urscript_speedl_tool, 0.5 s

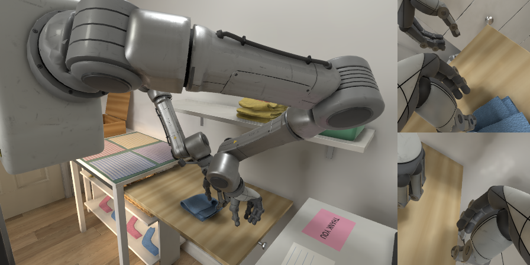R 156 482 634, 0 100 0, 86 0 52, 30, tips 15 27 135, 25 74 135, 6 74 135, -12 74 132. L 72 503 763, 2 98 18, -71 -11 70, 36, tips 14 -25 134, 25 -77 135, 6 -77 135, -12 -78 131. Base. Camera 1299, 1 29 96, 100 -2 0

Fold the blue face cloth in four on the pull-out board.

speedl(in_tool([0.000, 0.000, 0.000, 0.00, 0.00, 0.00]), a=5) # right
rq_move(180) # right
set_thumb([0.000, 0.000, 0.000]) # right
set_index([0.000, 0.000, 0.000]) # right
set_middle([0.000, 0.000, 0.000]) # right
set_ring([0.000, 0.000, 0.000]) # right
speedl(in_tool([0.035, 0.061, 0.038, 0.10, 0.12, 0.05]), a=5) # left
rq_move(129) # left
set_thumb([-0.001, 0.011, 0.000]) # left
set_index([0.000, -0.010, 0.000]) # left
set_middle([0.000, -0.010, 0.000]) # left
set_ring([0.000, -0.010, 0.000]) # left
set_base([0.000, 0.000, 0.000])
